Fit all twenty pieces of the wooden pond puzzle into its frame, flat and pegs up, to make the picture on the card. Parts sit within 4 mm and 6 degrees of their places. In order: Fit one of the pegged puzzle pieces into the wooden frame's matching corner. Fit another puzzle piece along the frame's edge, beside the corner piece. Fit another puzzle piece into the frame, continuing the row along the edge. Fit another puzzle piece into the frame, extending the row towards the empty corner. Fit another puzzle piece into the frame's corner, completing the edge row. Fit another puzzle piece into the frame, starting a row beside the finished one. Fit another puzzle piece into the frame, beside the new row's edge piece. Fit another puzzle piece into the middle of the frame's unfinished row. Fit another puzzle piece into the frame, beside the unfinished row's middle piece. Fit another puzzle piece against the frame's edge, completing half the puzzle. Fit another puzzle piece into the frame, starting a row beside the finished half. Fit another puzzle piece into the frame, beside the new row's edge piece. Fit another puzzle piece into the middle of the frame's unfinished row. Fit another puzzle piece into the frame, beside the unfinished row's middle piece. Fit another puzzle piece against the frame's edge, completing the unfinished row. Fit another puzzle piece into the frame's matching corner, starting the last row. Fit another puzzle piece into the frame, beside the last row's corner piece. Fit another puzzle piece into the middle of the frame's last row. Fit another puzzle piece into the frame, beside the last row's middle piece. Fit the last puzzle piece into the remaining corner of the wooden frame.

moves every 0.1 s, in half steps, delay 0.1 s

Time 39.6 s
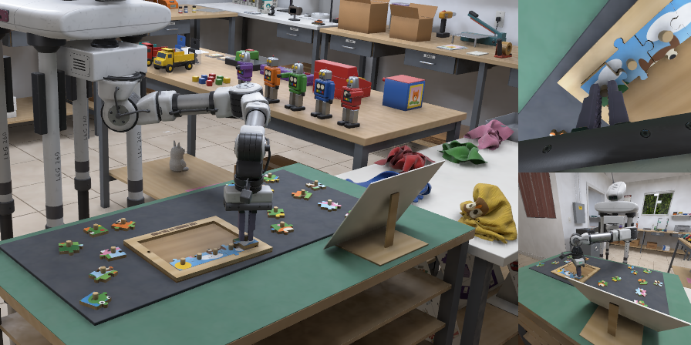C519 R504678637501600499401501483010e499613727

R500510500
hold
hold
hold
hold
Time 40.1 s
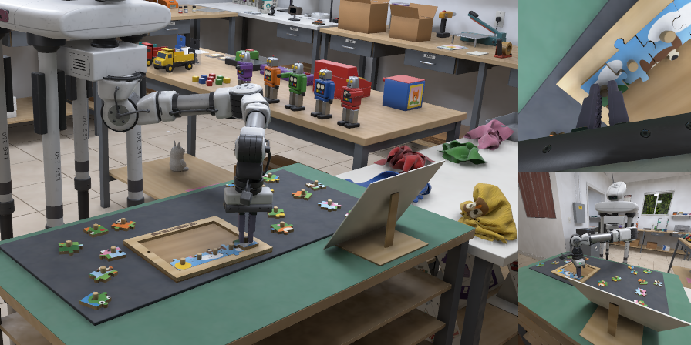C519 R504679637501600499401501483010e499614727

R500500503
R500498503
hold
R500500500
R500504500
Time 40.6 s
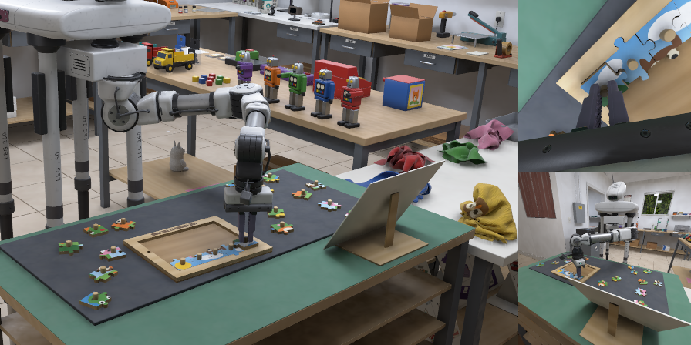C519 R504679637501600499401501483010e499613728

R501506499
R500504500
R500502500
hold
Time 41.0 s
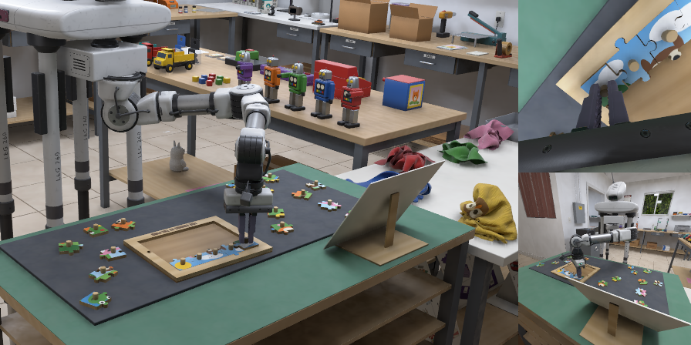C519 R504680637501600499401501483010e500614728

hold
R500506500
R500510500500500500511
hold
hold
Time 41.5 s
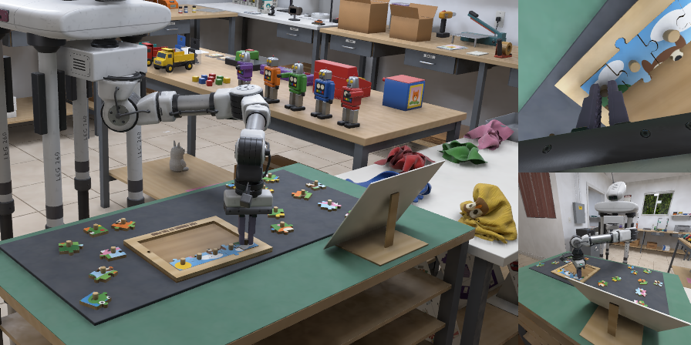C519 R504681637501600499401501483010e500614728

hold
hold
hold
R500496500500500500509
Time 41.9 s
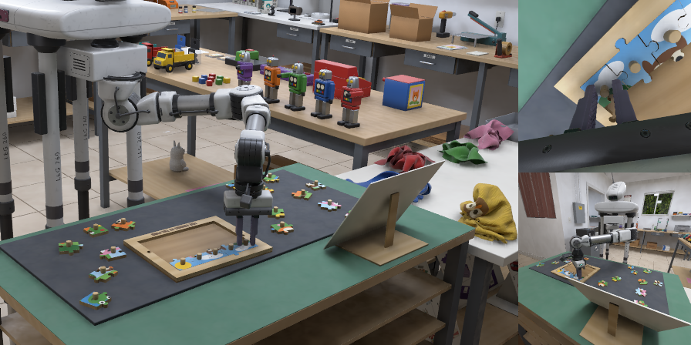C519 R504681637501600499401501483021e500614728

R500480500
R497464500
R483464498500496500500
R466472493500494500500
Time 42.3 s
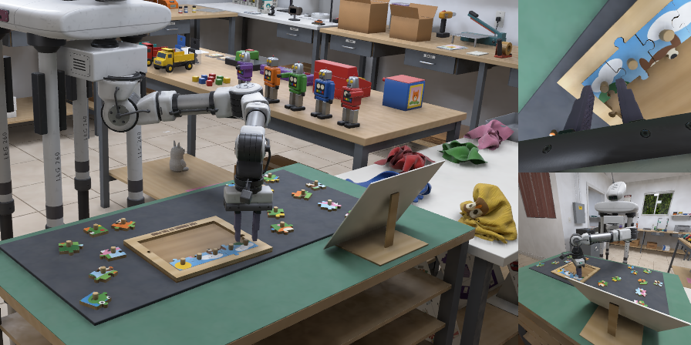C519 R504677637501600499401501483030e499612728

R442482486501490501500
R420490483501488501500
R403494480501486499500
R392492478501486499500
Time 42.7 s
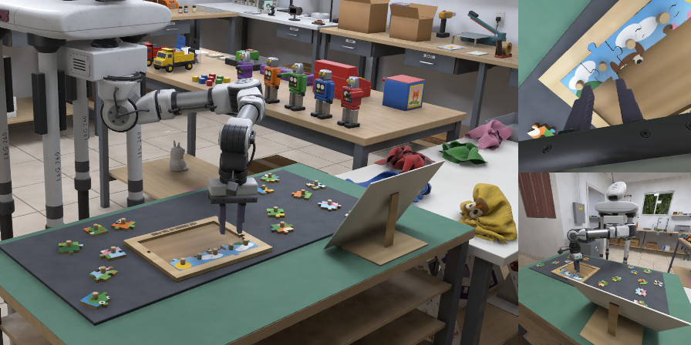C519 R492673634501600499403501476030e498609725

R388494477500486500500
R388496477500486500500
R388500477500488500500e486498442
R388502477500488500500e481500435
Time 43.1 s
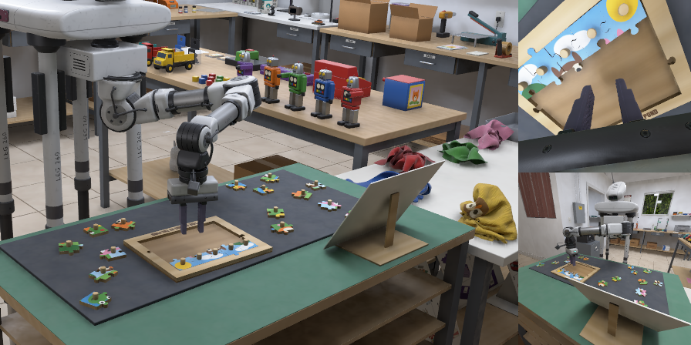C519 R469671629502600500406502466030e496605715

R389504475500486503500
R390504476500486500500
R399506479500486500500
R409508480500488500500
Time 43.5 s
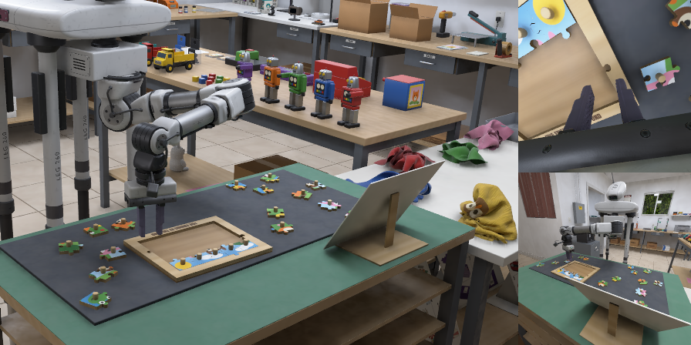C519 R442672623502600500410502456030e489604697

R429506485500488500500
R449506490500490500500
R470512494499492501500
R483518495
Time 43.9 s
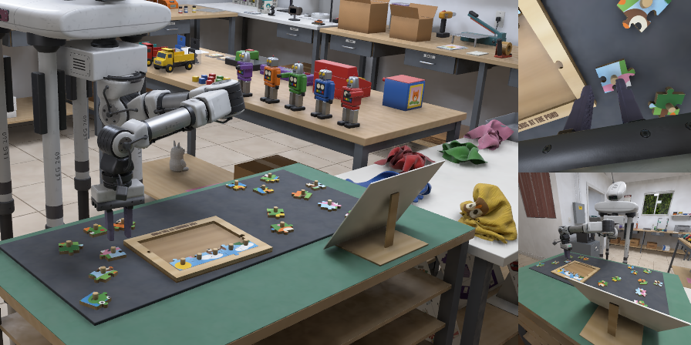C519 R429674621502600500414502449030e485604690

R493514499
R497506500
hold
hold
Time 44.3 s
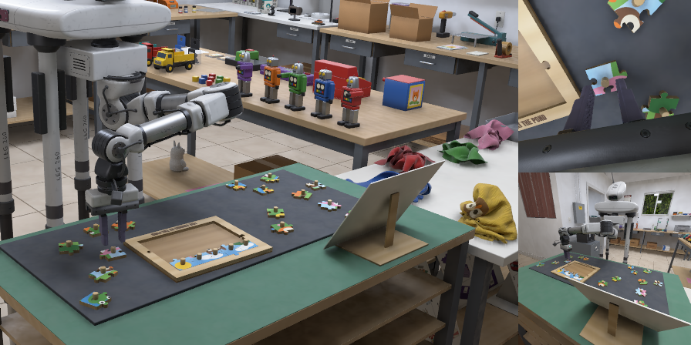C519 R426676620501600499415501448030e484605689

R500520500500500500495
R499538499500500500489
R499534499
R501516499500500500472
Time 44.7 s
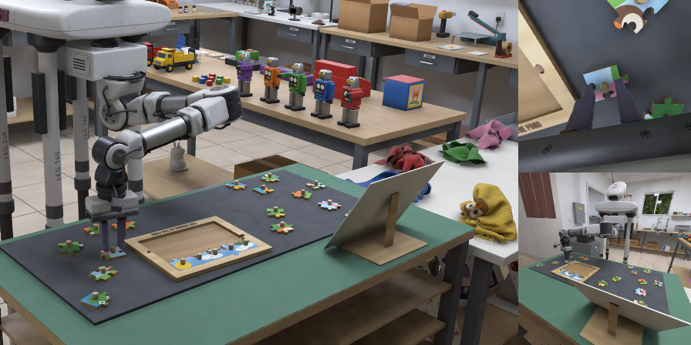C519 R426681620501600499415501448021e484607688

hold
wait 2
R500498500
R500482500
R503462500500504500500
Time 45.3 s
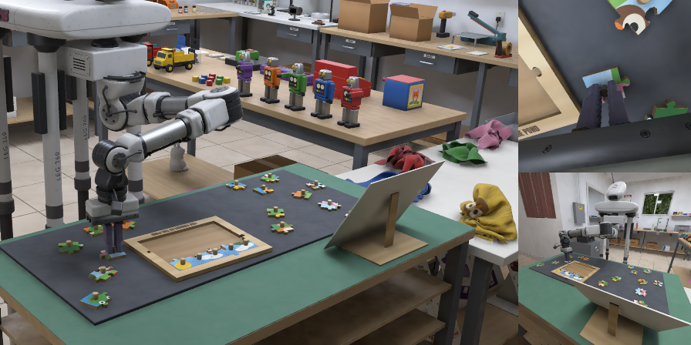C519 R426682620501600499415501448010e484608688

R514452500500522500500
R530456498500544500500
R549470494501566501500
R568484492501580501500
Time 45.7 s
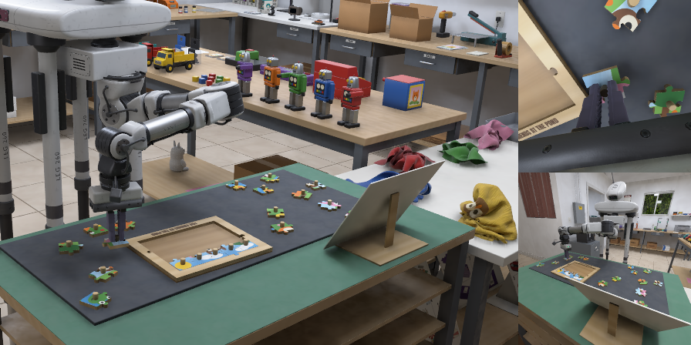C519 R431672619501600499405501468010e486605692

R580494490500588500500
R589498490500590500500
R586502490500590500500
R578504491500588500500
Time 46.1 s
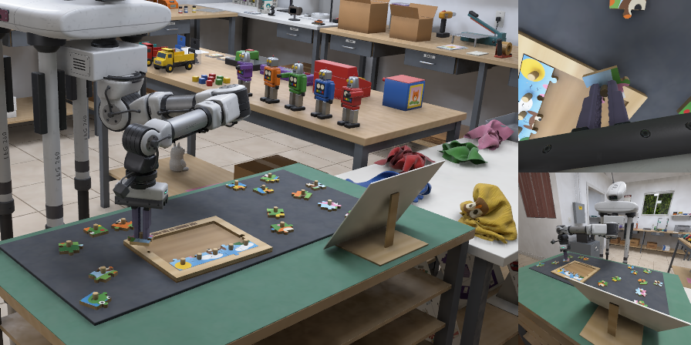C519 R446671618501600500403501524010e490608697

R561504494499580499500
R545506496500568500500
R525512496500548500500
R514520497500528500500
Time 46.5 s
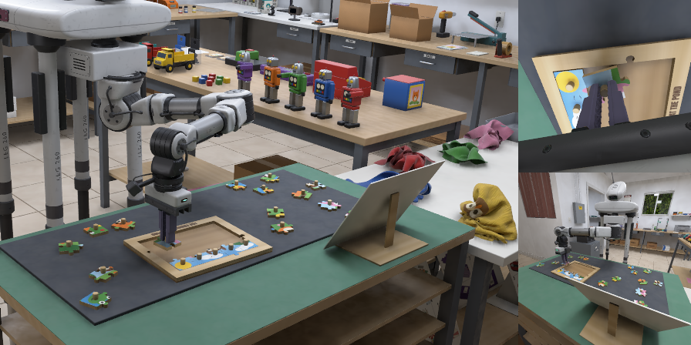C519 R459672617501600500432501573010e493612701

R506526500
R501528501
R499520501
hold
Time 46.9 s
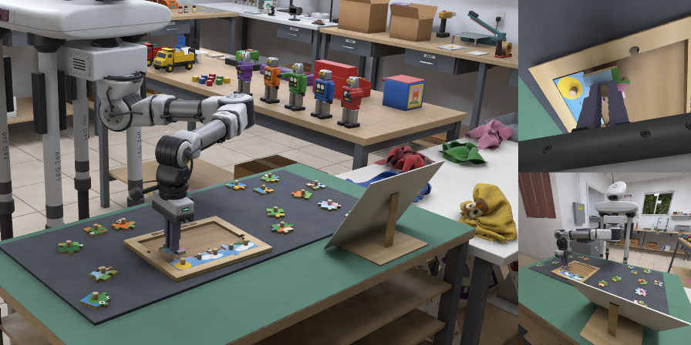C519 R461677616501600500441501581010e493615701

hold
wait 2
R500500497
R498502496
hold
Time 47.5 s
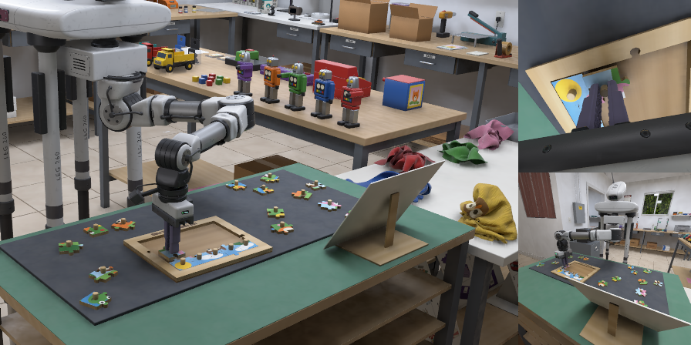C519 R461678616501600500441501581010e493615701

R501504499
R501506499
R500508500
hold
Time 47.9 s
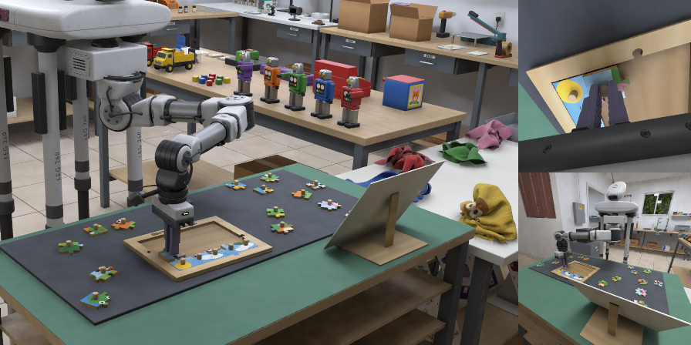C519 R461679616501600500441501581010e493616701

hold
R500506500
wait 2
R500502500
R500498500
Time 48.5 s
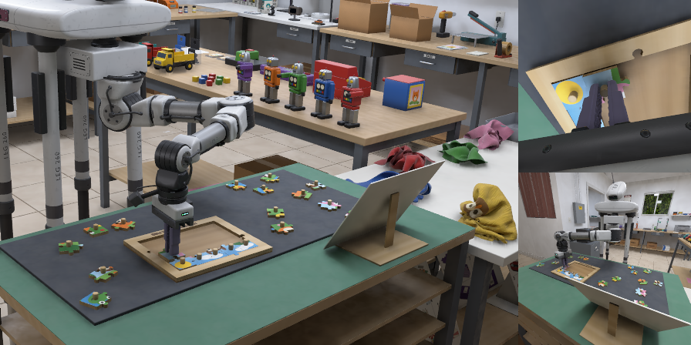C519 R461679616501600499441501581010e493616701

hold
R499502501
R500504500
R500506500
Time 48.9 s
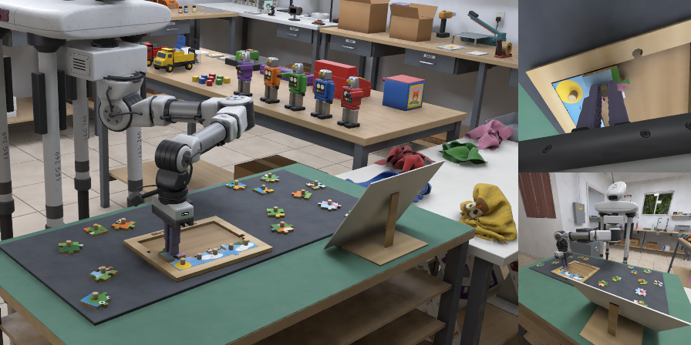C519 R461679616501600500441501581010e493616701

hold
hold
hold
R500506500
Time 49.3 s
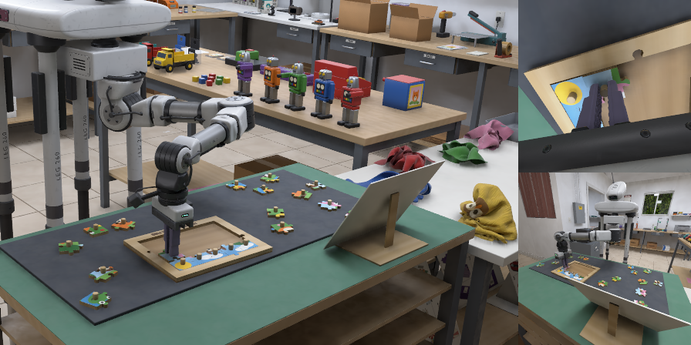C519 R461680616501600500441501581010e493616701

R499510499500500500511
R499508499
hold
hold
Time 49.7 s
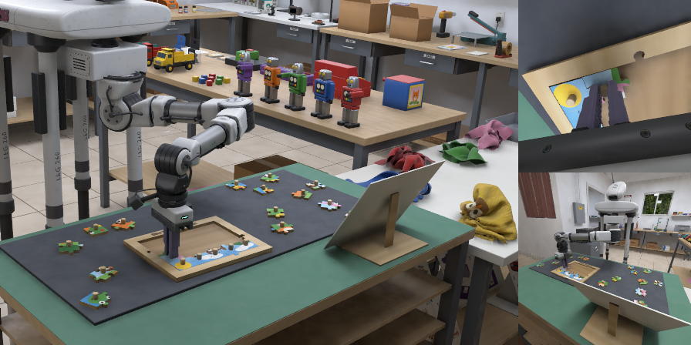C519 R461681616501600500441501581021e493617700

R500498500500500500509
R500480500
R503464503
R515462514500502500500
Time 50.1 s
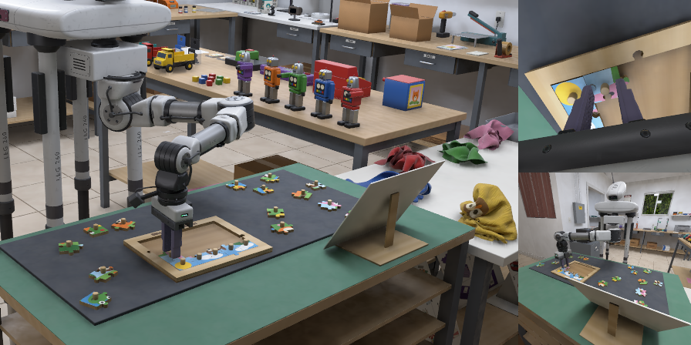C519 R461678616501600500441501581030e493616700

R529468527500504500500
R548480545500506500500
R564490560500508500500
R577494575500510500500
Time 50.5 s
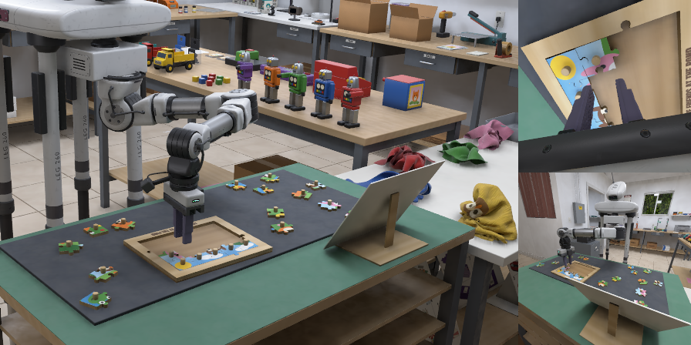C519 R469673623501600499444501583030e495613708

R586494584500510500500
R592496586500508500500
R592496586500508500500
R592496586500508500500
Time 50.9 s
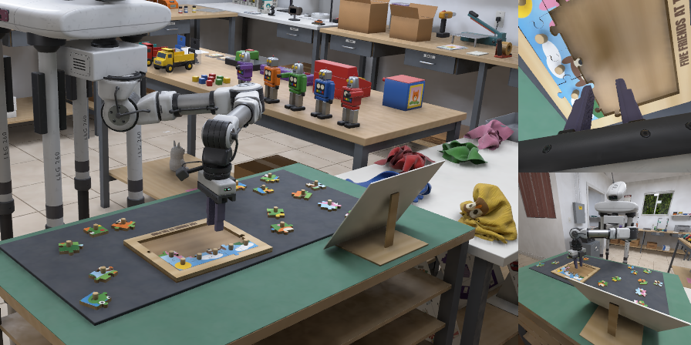C519 R487672641501600499450501586030e500613728

R589496586500510500500
R590498585500510500500
R592500586501508499500
R592500586501508499500
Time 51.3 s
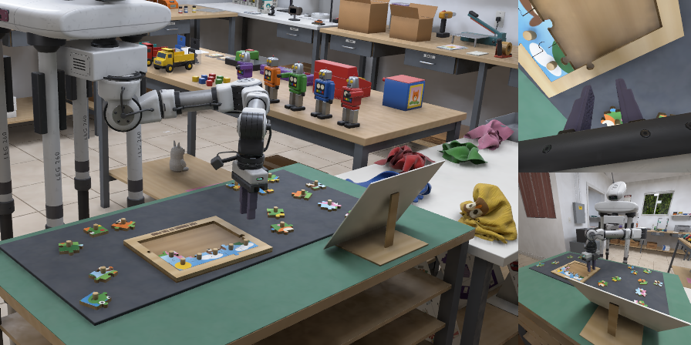C519 R507671659501600499456502590030e499614748

R592500586500508500500
R590502585500508500500
R590504585500508500500
R590504585500508500500
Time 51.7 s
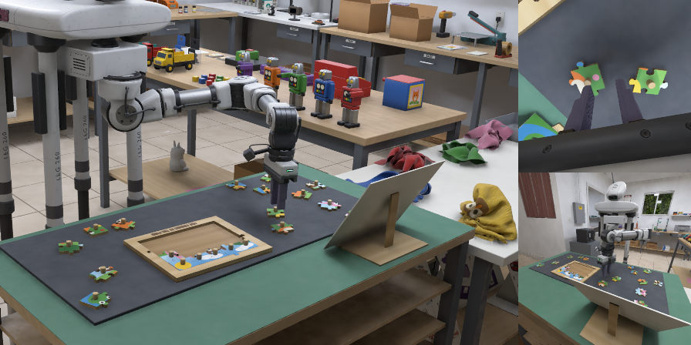C519 R526671678501600499462501592030e496615763

R592504586501508499500
R592506586501510499500
R590506585500510500500
R583506578500508500500
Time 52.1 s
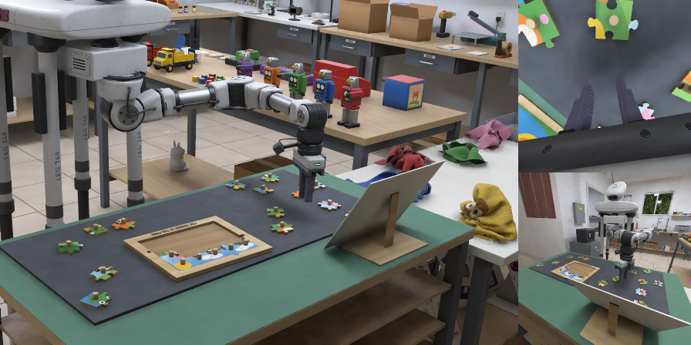C519 R546672697501600499468501595030e493617771

R574506570500508497500
R558506555500508497500
R542506540500506500500
R525514523500504500500
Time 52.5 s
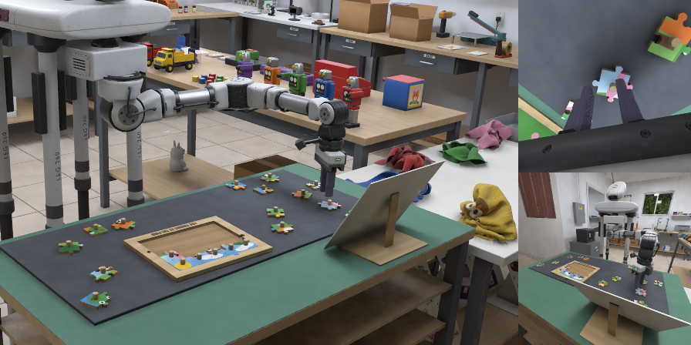C519 R560673711501600499474501596030e493618773

R513520512
R506514505501502499500
R503504500
hold
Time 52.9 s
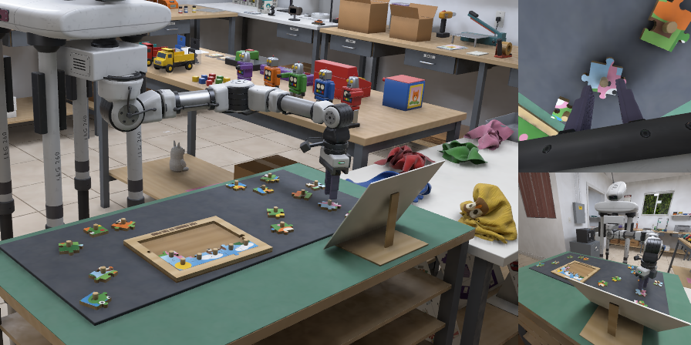C519 R563676713501600500476501597030e493620772

hold
R499520499500500500495
R499538499500500500489
R499534499
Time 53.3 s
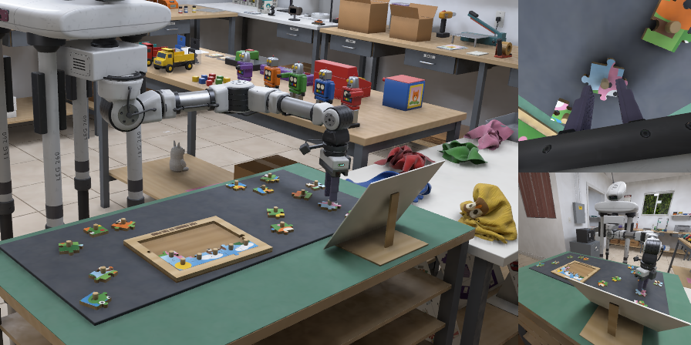C519 R563679713501600500476501597030e493621772

R500518500500500500470
hold
hold
hold
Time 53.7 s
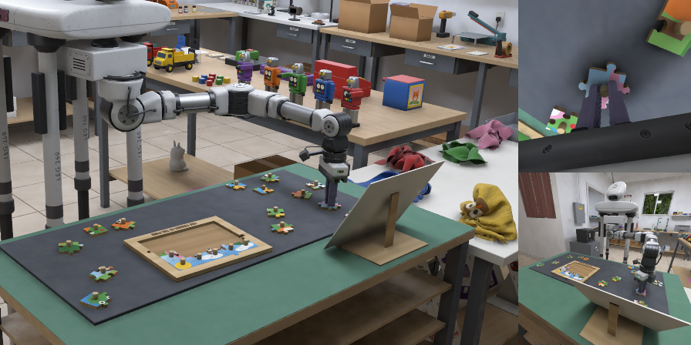C519 R563683713501600500476501597010e493623772

R500496500
R500480500
R497462497500498500500
R484452488500484500500
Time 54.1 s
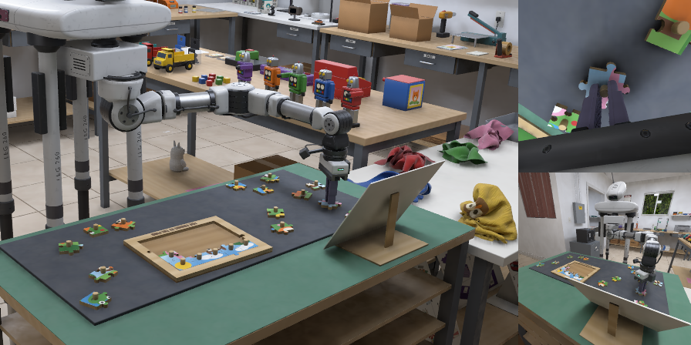C519 R563680713501600499475501597010e493622772

R469456474500468500500
R452468455500454500500e497488503
R436480437500444503500
R421490423500438503500
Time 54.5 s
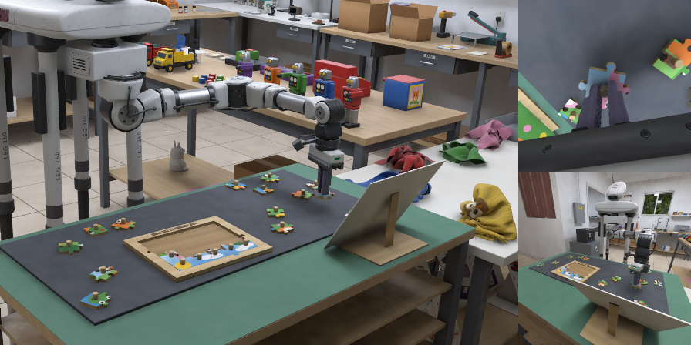C519 R555672706502600499451501587010e493618773

R413492415501438501500
R407494412500438500500
R407494412499436501500
R408496414499436501500
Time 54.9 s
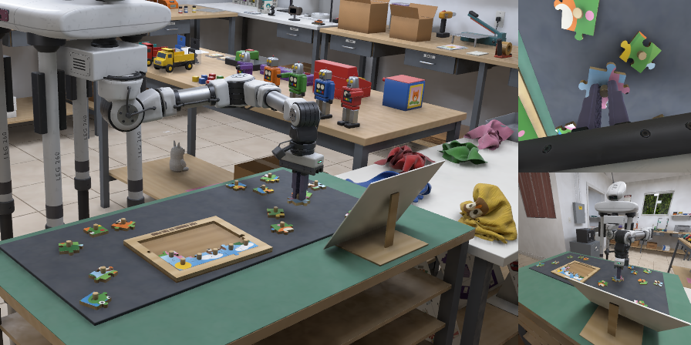C519 R536670687502600500417502556010e494615769

R408496411500438503500
R408498411500438503500
R408500411500436500500e515490434
R408500414500436500500
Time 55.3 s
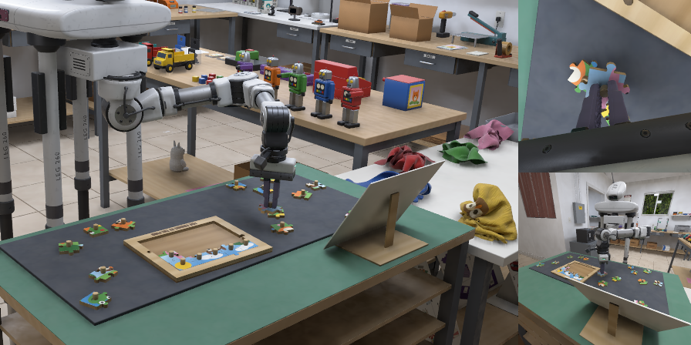C519 R517669668501600500401501514010e497611759

R408502414500436500500
R408504411499436501500
R408504411499436501500
R410504412500438500500
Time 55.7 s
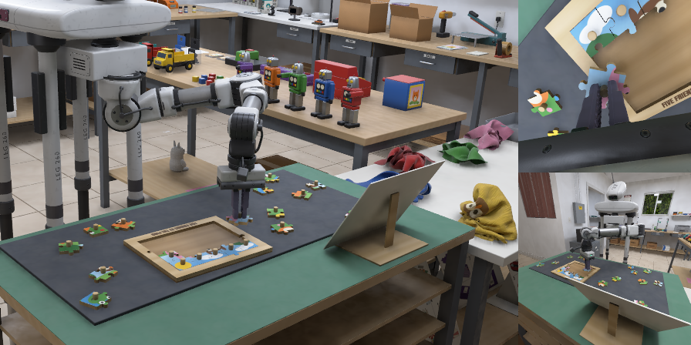C519 R497670649501600499405501467010e499608742

R411506414500438500500
R416506421500436500500e489496407
R426504427500438500500
R442504442500444500500
